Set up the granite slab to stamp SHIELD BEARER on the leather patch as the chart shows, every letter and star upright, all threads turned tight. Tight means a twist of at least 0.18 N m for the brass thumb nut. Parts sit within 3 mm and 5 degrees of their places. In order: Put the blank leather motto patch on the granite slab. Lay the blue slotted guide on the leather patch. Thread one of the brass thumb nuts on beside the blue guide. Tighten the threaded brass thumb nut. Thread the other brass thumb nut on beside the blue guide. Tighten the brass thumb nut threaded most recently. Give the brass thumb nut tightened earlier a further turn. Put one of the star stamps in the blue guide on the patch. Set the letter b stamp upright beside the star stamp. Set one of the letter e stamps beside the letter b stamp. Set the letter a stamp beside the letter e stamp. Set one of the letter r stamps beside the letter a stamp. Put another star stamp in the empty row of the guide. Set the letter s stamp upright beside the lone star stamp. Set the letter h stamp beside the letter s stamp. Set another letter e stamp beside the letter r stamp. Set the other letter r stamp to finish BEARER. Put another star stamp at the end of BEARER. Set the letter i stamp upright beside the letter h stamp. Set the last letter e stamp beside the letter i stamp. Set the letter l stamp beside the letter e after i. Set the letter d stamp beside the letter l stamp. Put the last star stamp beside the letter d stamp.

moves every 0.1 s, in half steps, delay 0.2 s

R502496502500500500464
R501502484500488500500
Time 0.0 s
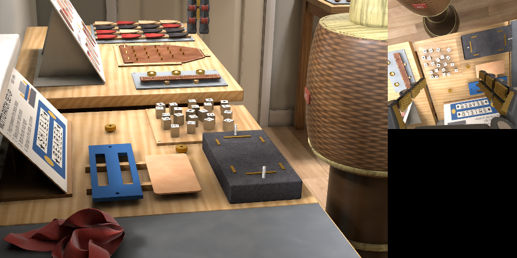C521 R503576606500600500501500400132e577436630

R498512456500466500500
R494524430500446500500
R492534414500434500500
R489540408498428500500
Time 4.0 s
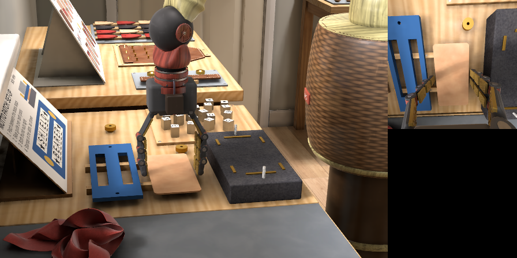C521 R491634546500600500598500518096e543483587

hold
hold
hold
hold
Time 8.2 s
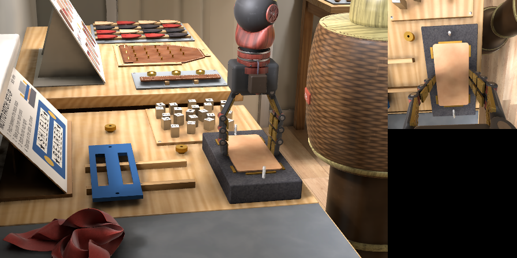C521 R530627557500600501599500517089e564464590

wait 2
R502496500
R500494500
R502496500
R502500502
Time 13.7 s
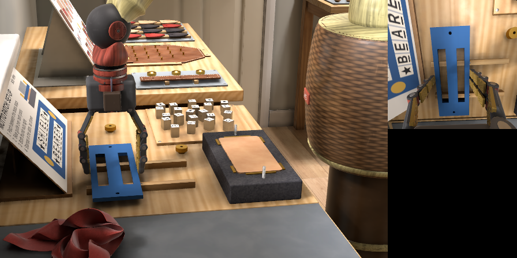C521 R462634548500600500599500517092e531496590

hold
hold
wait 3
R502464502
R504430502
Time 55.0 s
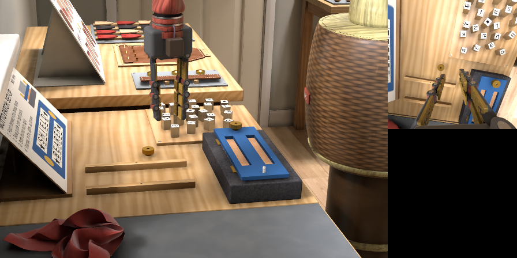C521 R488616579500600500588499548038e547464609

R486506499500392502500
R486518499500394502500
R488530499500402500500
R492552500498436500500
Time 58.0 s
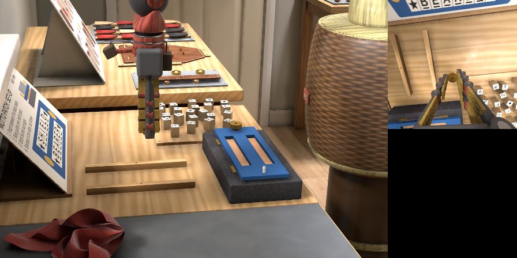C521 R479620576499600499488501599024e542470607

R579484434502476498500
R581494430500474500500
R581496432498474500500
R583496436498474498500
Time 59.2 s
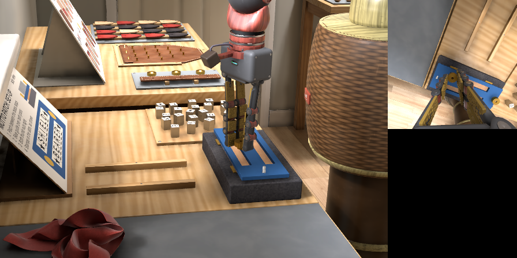C521 R527615536499600500440499580024e567462586

R521518483
R506506496
hold
R502494504498500500500
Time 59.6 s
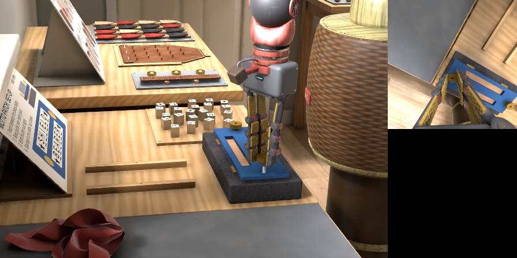C521 R535619529500600501433499574024e572465580

hold
hold
R504502500
R504508500
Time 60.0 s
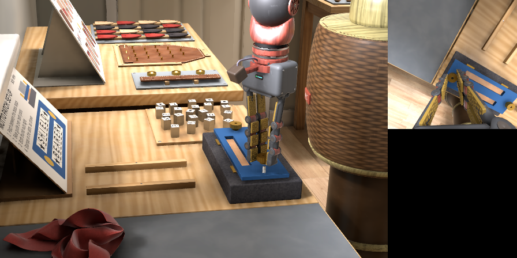C521 R535618529500600500433500574024e572465580

R504510502500498500500
R502508502
R502508502
R502508502
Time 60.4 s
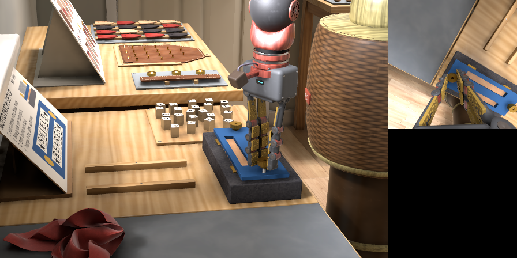C521 R535621529500600500433500574024e571466579

R502504502
hold
hold
R502502502500548500500
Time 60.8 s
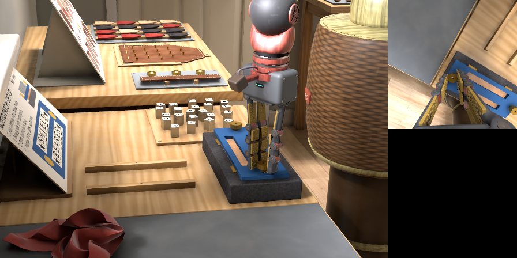C521 R535622529500600500433500574024e571467579

R502502502500594500500
R502502502500612500500
R502502502500614500500
R502502502500616500500
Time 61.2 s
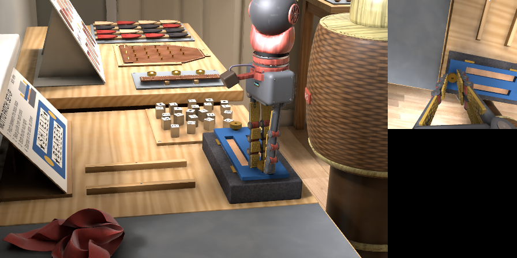C521 R535622529500600500470500595024e571467579

R502502504500616500500
R502502504500616500500
R502502504500614500500
R504502504502614500500
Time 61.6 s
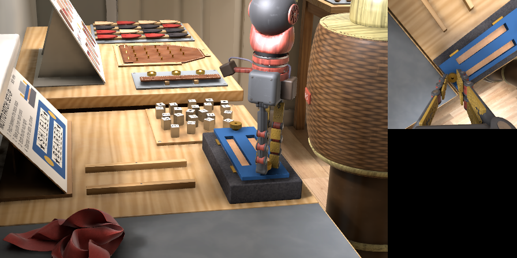C521 R535622529500600500550500586024e571467579

R504500504502616500500
R504500504500616500500
R504500504500616500500
R504500504500616500500
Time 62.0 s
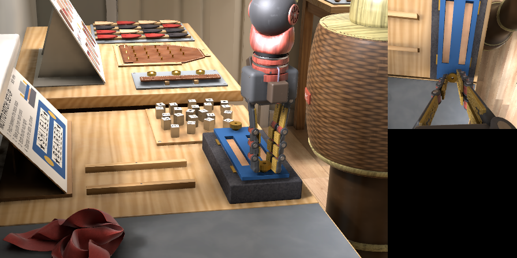C521 R535622529500600500599500510024e571467579

R504500504500614500500
R504500504500614500500
R506500504500614500500
R506500504500616500500
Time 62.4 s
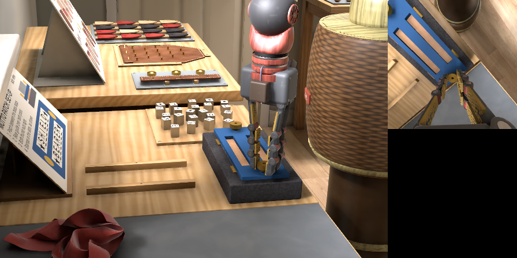C521 R535622529500600500581500441024e571467579

R506500504500616500500
R506500504500616500500
R506500502500614500500
R506500502500614500500
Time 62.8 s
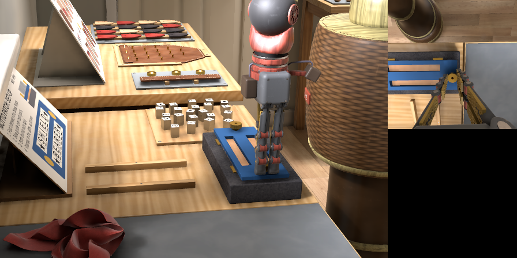C521 R535622529500600500510500400024e571467579

R506500502500614500500
R506500502500616500500
R504500502500616500500
R504500502500614500500
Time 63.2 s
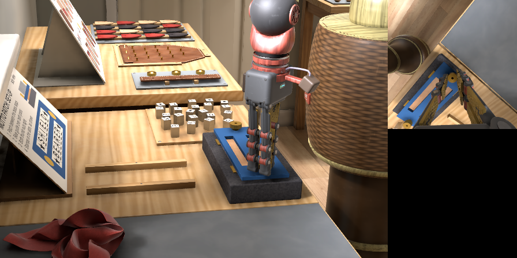C521 R535622529499600500433500426024e571467579

R504500502498614500510
R504500502498614500509
R504500502500608500500
R504500502500568500500
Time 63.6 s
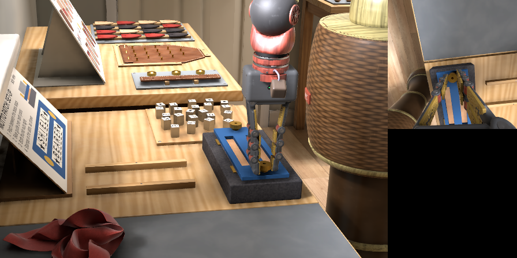C521 R535622529499600500401499510025e571468579

R502496502500526500500
hold
hold
hold
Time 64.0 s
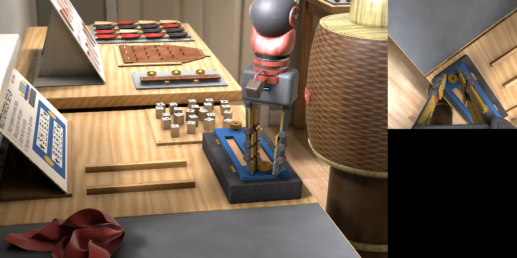C521 R535623529500600500409500541033e571468579

hold
R502496502500454500500
R502496502498406500500
R502496502498386500500
R502496502500386500500
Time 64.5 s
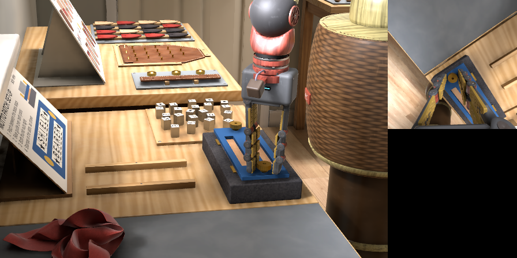C521 R535623529500600500404500529033e571468579

R502496502500386500500
R502496502500386500500
R500496502500386500500
R500496502500386500500
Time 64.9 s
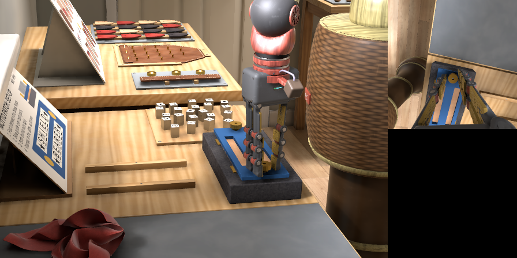C521 R535623529500600500414500448033e571468579

R502496502500386500500
R502496502500388500500
R502496502500388500500
R502498502500386500500
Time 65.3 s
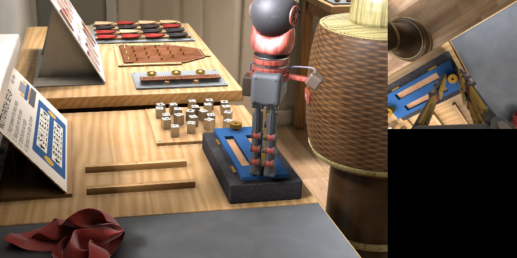C521 R535623529500600500481500402033e571468579

R502498502500386500500
R502496502500386500500
R502496502500386500500
R502496502500386500500
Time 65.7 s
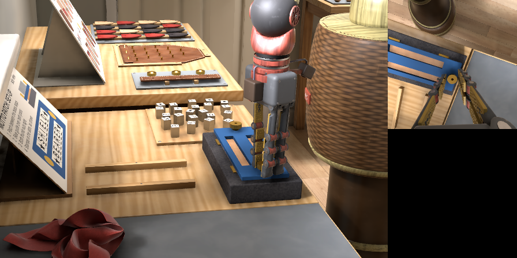C521 R535623529500600500560500420033e571468579

R500496502500386500500
R500496502500386500500
R502496502500386500500
R502496502500386500500
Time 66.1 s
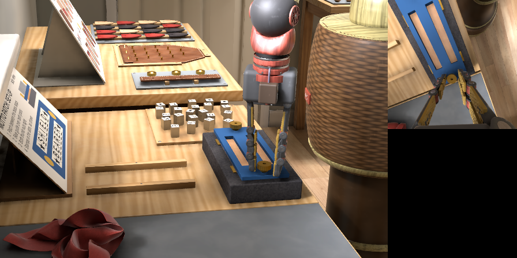C521 R535623529500600500600500491033e571468579

R502496500500386500500
R502496500500388500500
R502496502500388500500
R502496502500386500500
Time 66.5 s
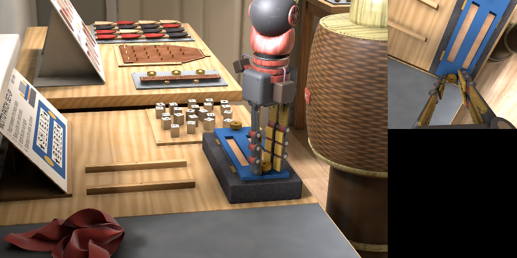C521 R535623529500600500565500576033e571468579

R502496502500386500500
R502496502498386500500
R502496502498386500500
R500496502500394500500
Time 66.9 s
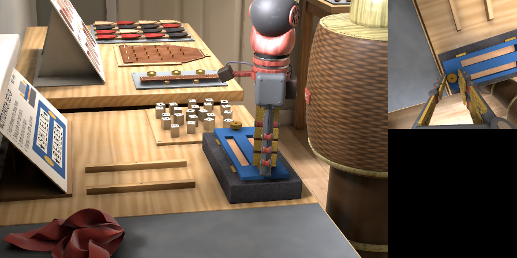C521 R535623529500600501498499600033e571468579

R502498502500432500500
R502498502
hold
R502494502500500500487
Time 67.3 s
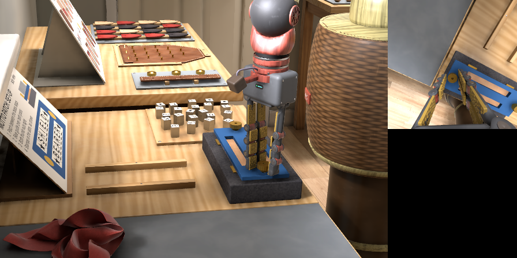C521 R535623529500600500434500575033e571468579

R502496502
hold
hold
hold
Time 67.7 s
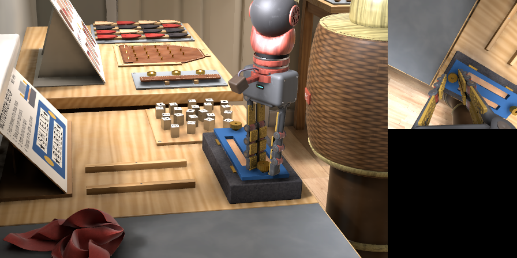C521 R535623529500600500432500574033e571468579

hold
hold
hold
R502496502500508500494
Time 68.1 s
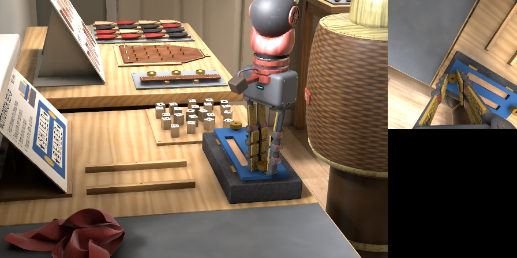C521 R535623529500600500433500574024e571468579

R502496502500546500500
R502496502500588500500
R502496502500610500500
R502496502500614500500
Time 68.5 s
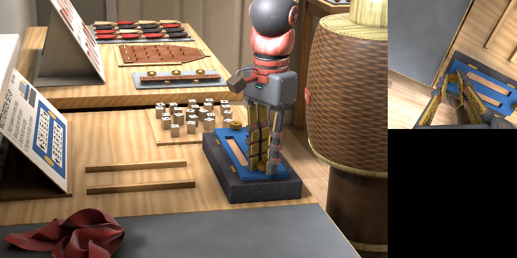C521 R535623529500600500443500582024e571468579

R502496502500614500500
R502496504500614500500
R502496504500614500500
R502494504502614500500
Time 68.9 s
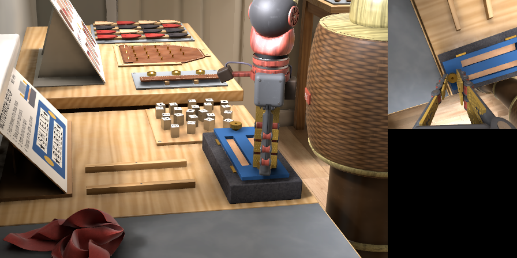C521 R535623529500600500522500598024e571468579

R502494504502614500500
R504494504500614500500
R504494506500614500500
R504494506502614500500
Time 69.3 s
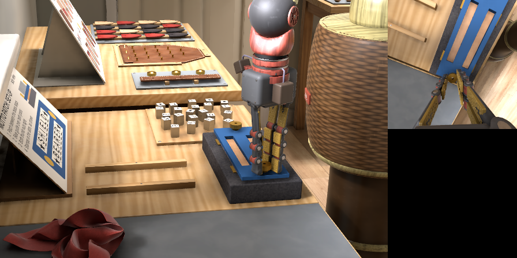C521 R535623528500600500592500540024e571468579

R504494506502614500500
R506494506500614500500
R506494504500614500500
R506494504500614500500
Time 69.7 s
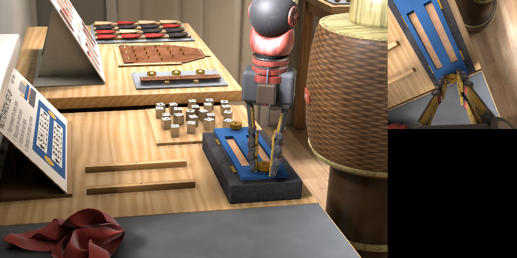C521 R535623529500600500591500459024e571468579

R506494504500614498500
R506494504500614498500
R506494504500614498500
R506494502500614500500
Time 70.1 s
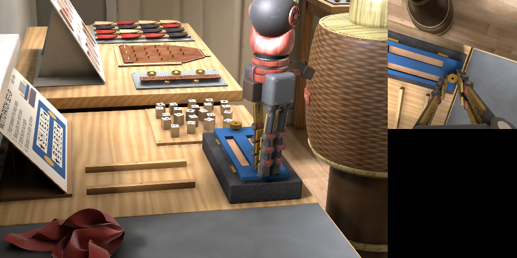C521 R534623529499600500530500405024e571468579

R506494502500614500500
R506494502500612500500
R506494502500612500500
R504494502500614500500
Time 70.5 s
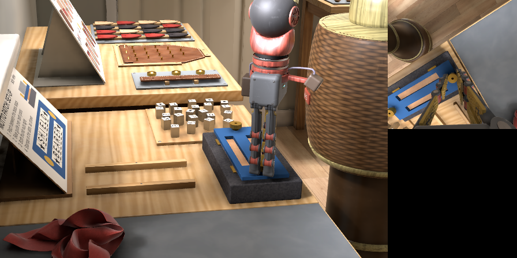C521 R535623529499600500458500409024e571468579

R504494502498614500500
R504494502498614500510
R504494500500614500509
R504494502500606500500
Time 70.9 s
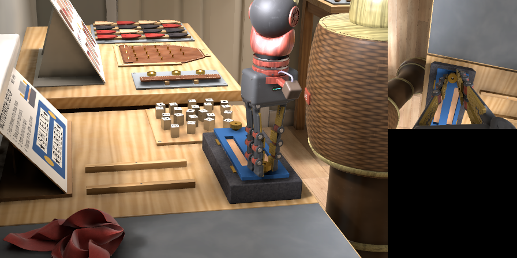C521 R535623529500600500405500470024e571468579

R504494502500568500500
hold
hold
hold
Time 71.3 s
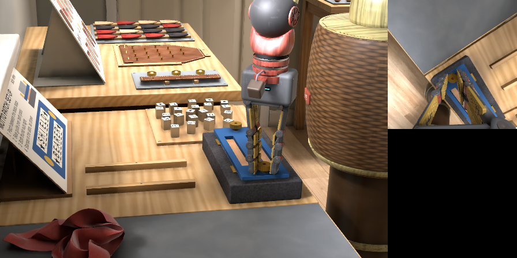C521 R535623529500600500408500539026e571468579

hold
hold
hold
R502496502500454500500
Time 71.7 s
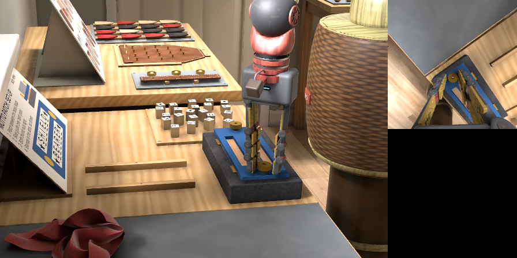C521 R535623529500600500408500540033e571468579

R502496502500408500500
R502496502498388500500
R502496502498386500500
R500496502500386500500
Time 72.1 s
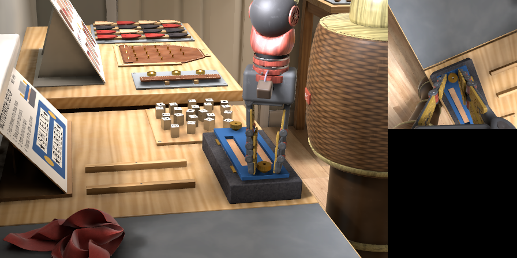C521 R535623529500600500400500509033e571468579

R500496502500386500500
R502496502500386500500
R502496502500386500500
R502496502500386500500
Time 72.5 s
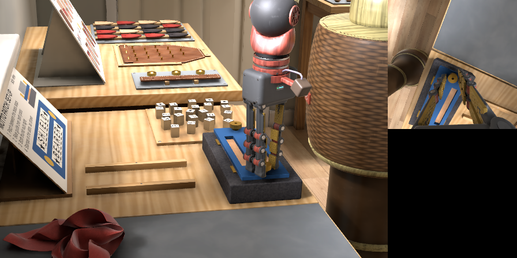C521 R535623529500600500427500432033e571468579

R502498502500386500500
R502498502500386500500
R502496502500386500500
R502496502500388500500
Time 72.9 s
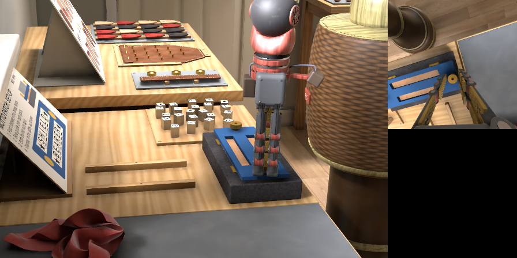C521 R535623529499600500502500400033e571468579

R502496502500388500500
R502496502500386500500
R500496502500386500500
R500496502500386500500
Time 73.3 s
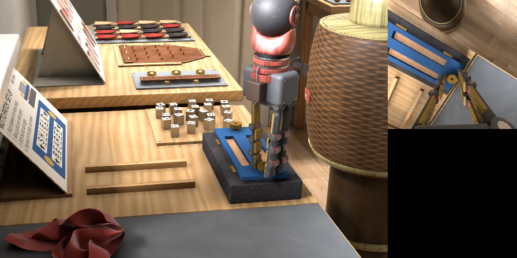C521 R535623529500600500575500434033e571468579

R502496502500386500500
R502496502500386500500
R502496502500386500500
R502496502500386500500
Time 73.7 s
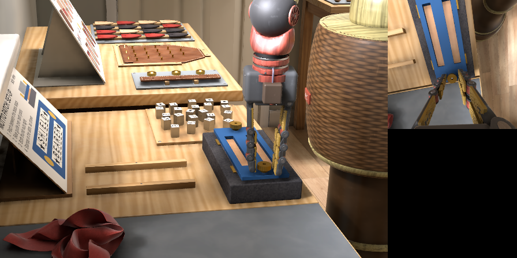C521 R535623529500600500599500512033e571468579

R502496502500386500500
R502496502500386500500
R502498502500386500500
R502498502500388500500
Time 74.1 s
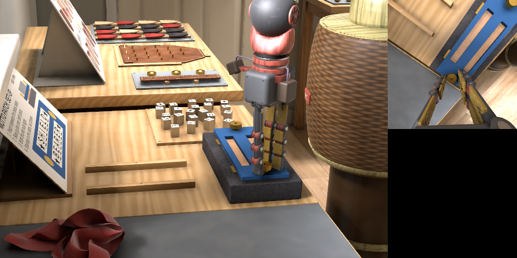C521 R535623529500600500557500582033e571468579

R502496502500388500500
R502496502500386500500
R502496502498394500500
R502496502498432500500
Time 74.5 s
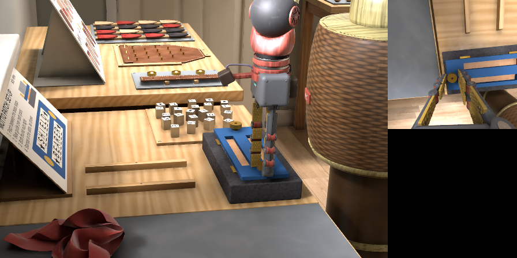C521 R535623529500600500478500598033e571468579

R500496502500474500500
R502496502
R502496502500502500487
R502496502
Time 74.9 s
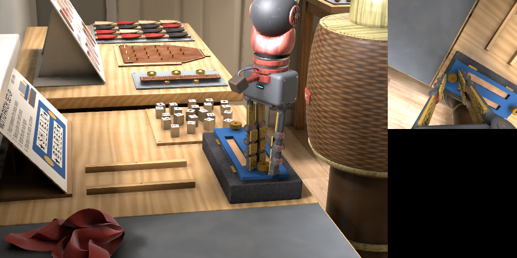C521 R535623529500600500433500574033e571468579

R502496502500500500500
hold
hold
hold
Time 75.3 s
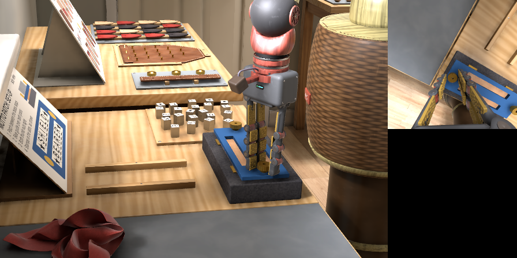C521 R535623529500600500433500574033e571468579

hold
hold
R502496502500508500494
R502496502500546500500
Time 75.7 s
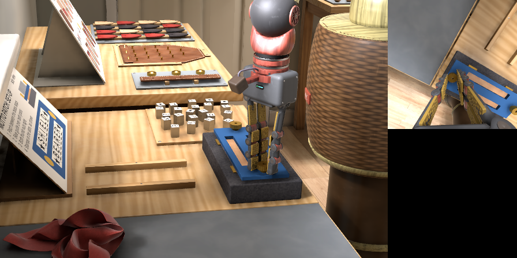C521 R535623529500600500433500574024e571468579

R502496502500588500500
R502496502500610500500
R502496502500614502500
R502496502500614502500
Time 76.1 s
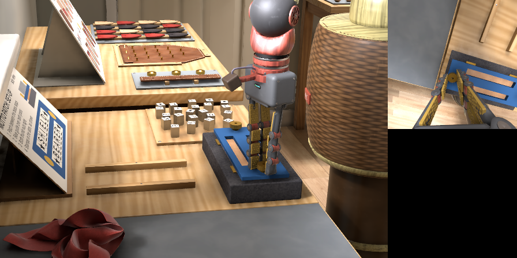C521 R535623529500600500460500592024e571468579

R502496504500614500500
R502496504500614500500
R502496504500614500500
R502496504500614500500
